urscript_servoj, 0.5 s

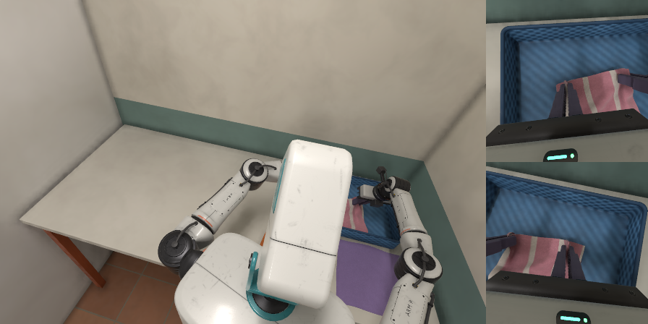R joints 93 11 -99 31 -72 65 -7, 729 -127 54, 32 27 -91, 44 -89 -11, 7. L joints 99 -1 -109 53 -94 68 78, 669 14 53, 42 5 -91, 34 -93 11, 6. Torso joints 241. Base. Camera -123 -17 887, 63 36 -69, 55 -83 7
servoj([1.6172, 0.1876, -1.7269, 0.5411, -1.2624, 1.1313, -0.1266]) # right
rq_move(241) # right
servoj([1.7317, -0.0118, -1.8987, 0.9233, -1.6335, 1.1933, 1.3655]) # left
rq_move(242) # left
set_torso([0.241])
set_base([0.000, 0.000, 0.0000])

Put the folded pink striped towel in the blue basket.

servoj([1.6045, 0.1883, -1.7287, 0.5439, -1.2659, 1.1169, -0.1273]) # right
rq_move(246) # right
servoj([1.7208, -0.0139, -1.9054, 0.9230, -1.6416, 1.1842, 1.3773]) # left
rq_move(241) # left
